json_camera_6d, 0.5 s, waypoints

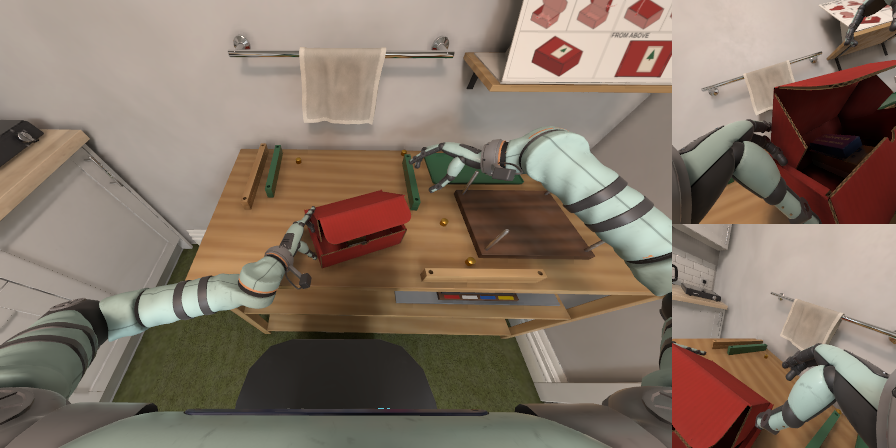R 200 -109 505, -54 49 68, -44 -86 27, 60, tips 12 4 105, 18 84 106, 3 71 105. L -57 31 592, 51 6 86, 5 99 -10, 81, tips 10 17 101, 19 -111 92, 5 -54 105. Base. Head 0 50. Camera 585, 0 -58 -82
{"right": {"position": [0.200, -0.109, 0.505], "rotation": [-0.721, 0.152, -0.676, -0.436, -0.857, 0.273], "gripper": 0.060, "thumb": [0.012, 0.004, 0.105], "index": [0.018, 0.084, 0.106], "middle": [0.003, 0.071, 0.105]}, "left": {"position": [-0.057, 0.031, 0.592], "rotation": [0.860, -0.094, -0.502, 0.051, 0.994, -0.099], "gripper": 0.081, "thumb": [0.010, 0.017, 0.101], "index": [0.019, -0.111, 0.092], "middle": [0.005, -0.054, 0.105]}, "base": [0.000, 0.000, 0.000], "head": [0.002, 0.874]}

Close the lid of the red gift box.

{"right": {"position": [0.122, -0.088, 0.513], "rotation": [-0.871, 0.115, -0.478, -0.353, -0.822, 0.447], "gripper": 0.052, "thumb": [0.012, 0.008, 0.104], "index": [0.018, 0.074, 0.105], "middle": [0.003, 0.071, 0.105]}, "left": {"position": [-0.056, 0.033, 0.597], "rotation": [0.861, -0.100, -0.499, 0.051, 0.993, -0.111], "gripper": 0.081, "thumb": [0.010, 0.017, 0.101], "index": [0.019, -0.110, 0.092], "middle": [0.004, -0.054, 0.107]}, "base": [0.000, 0.000, 0.000], "head": [0.001, 0.874]}
